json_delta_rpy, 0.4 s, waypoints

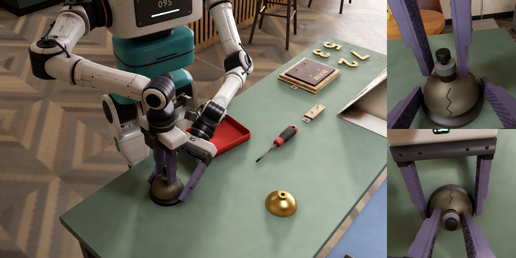R 556 -232 924, 1 1 -100, 99 16 1, 37. L 556 -233 867, 34 -81 -48, -92 -38 -1, 98. Base. Camera 1235 -550 1677, -67 40 -63, 52 85 -1

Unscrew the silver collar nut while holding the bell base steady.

{"right": {"position": {"x": -0.5, "y": -0.1, "z": -0.2}, "rotation": {"roll": 0.0, "pitch": 0.4, "yaw": -31.0}, "grip": 0.00}, "left": {"position": {"x": -0.5, "y": 0.0, "z": 0.9}, "rotation": {"roll": -0.2, "pitch": -0.1, "yaw": 0.0}, "grip": 0.69}}
